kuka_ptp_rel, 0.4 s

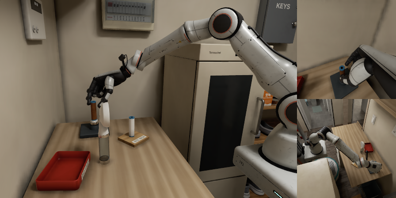R joints 49 39 77 48 45 -50, 692 -456 140, 40 40 -82, 75 -66 4, 25, tips 21 34 177, 22 99 178, 9 62 105, -14 57 94, -31 55 85. Torso joints 510. Base. Camera 653 449 419, -22 -93 -28, -97 23 3

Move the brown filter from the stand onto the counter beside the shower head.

PTP_REL {A1 -0.91, A2 0.34, A3 0.41, A4 1.10, A5 -1.25, A6 -0.07}
GRIP(13.2)
SET_thumb({thumb_x 0.2, thumb_y 6.7, thumb_z 0.0})
SET_index({index_x 0.2, index_y -9.5, index_z -0.3})
